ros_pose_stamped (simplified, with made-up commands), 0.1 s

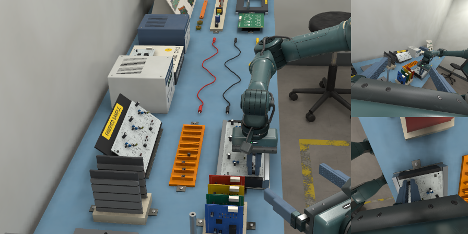R 379 -49 46, 0 -2 -100, 100 -8 0, 7. L 335 330 320, 55 -83 -7, -83 -55 0, 110. Base. Camera 467 989 881, 9 -84 -54, -100 -7 -5
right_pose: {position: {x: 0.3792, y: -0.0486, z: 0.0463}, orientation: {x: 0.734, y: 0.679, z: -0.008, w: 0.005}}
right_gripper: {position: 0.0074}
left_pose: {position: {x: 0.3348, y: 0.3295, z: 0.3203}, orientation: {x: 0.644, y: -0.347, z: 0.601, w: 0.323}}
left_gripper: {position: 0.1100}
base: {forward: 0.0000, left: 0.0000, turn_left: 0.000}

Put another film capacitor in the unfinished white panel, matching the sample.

right_pose: {position: {x: 0.3792, y: -0.0486, z: 0.0436}, orientation: {x: 0.734, y: 0.679, z: -0.008, w: 0.004}}
right_gripper: {position: 0.0001}
